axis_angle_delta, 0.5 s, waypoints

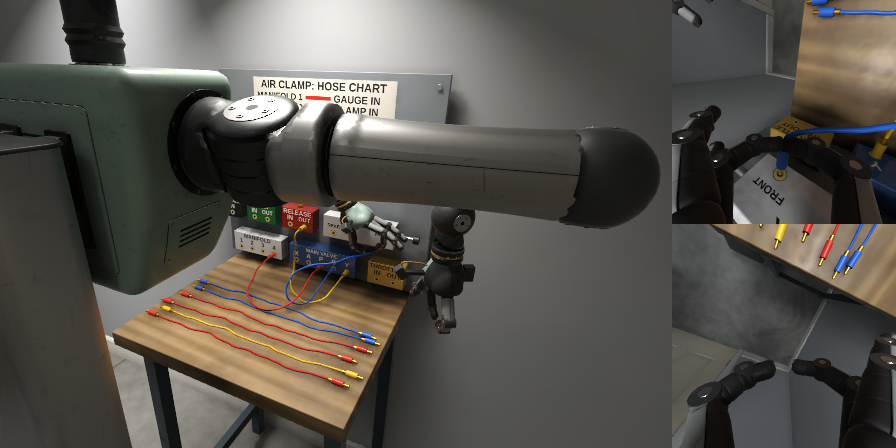R 362 -441 146, 0 -1 -100, 89 46 0, 16, tips 0 -18 129, 23 100 131, 0 16 130, -23 103 129. L 582 -239 166, 9 -57 -82, 0 82 -57, 0, tips 0 10 128, 23 -77 145, 0 -7 129, -23 -79 145. Base. Camera -295 -495 604, 85 37 -37, 41 -91 3

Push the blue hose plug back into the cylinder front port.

right position: 0.0 0.0 0.0; gripper: 1.6; thumb: 0.0 0.0 0.0; index: 0.0 0.3 -0.3; middle: 0.0 0.0 0.0; ring: 0.0 0.0 0.0
left position: 1.6 -0.1 0.0; thumb: 0.0 -1.9 -1.5; index: 0.0 -0.1 0.0; middle: 0.0 3.0 -2.5; ring: 0.0 0.0 0.0
base: 0.0 0.0 0.0
